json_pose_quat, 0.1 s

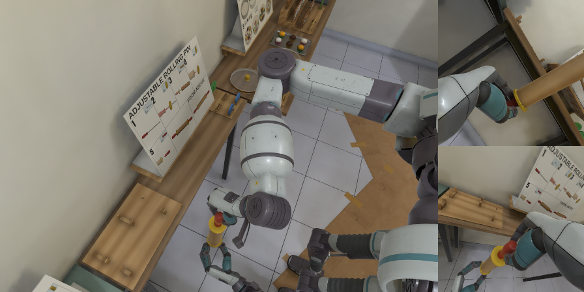R 525 149 944, 2 3 -100, 93 -36 1, 11, tips 21 35 153, 24 78 154, 9 55 79. L 528 160 643, 57 -82 3, -82 -57 2, 18, tips 21 -38 153, 29 -75 155, 6 -78 155. Base. Camera 447 449 1804, 19 -52 -83, -91 -42 6
{"right": {"position": [0.525, 0.149, 0.944], "rotation": [0.009, -0.826, -0.564, -0.018], "gripper": 0.011, "thumb": [0.021, 0.035, 0.153], "index": [0.024, 0.078, 0.154], "middle": [0.009, 0.055, 0.079]}, "left": {"position": [0.528, 0.160, 0.643], "rotation": [0.339, 0.620, -0.317, 0.632], "gripper": 0.018, "thumb": [0.021, -0.038, 0.153], "index": [0.029, -0.075, 0.155], "middle": [0.006, -0.078, 0.155]}, "base": [0.000, 0.000, 0.000]}

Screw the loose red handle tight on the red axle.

{"right": {"position": [0.525, 0.148, 0.945], "rotation": [-0.005, -0.838, -0.546, -0.016], "gripper": 0.000, "thumb": [0.023, 0.046, 0.151], "index": [0.025, 0.068, 0.151]}, "left": {"position": [0.528, 0.159, 0.644], "rotation": [0.338, 0.620, -0.318, 0.632], "gripper": 0.003, "thumb": [0.025, -0.064, 0.144], "index": [0.029, -0.058, 0.149], "middle": [0.006, -0.069, 0.151]}}
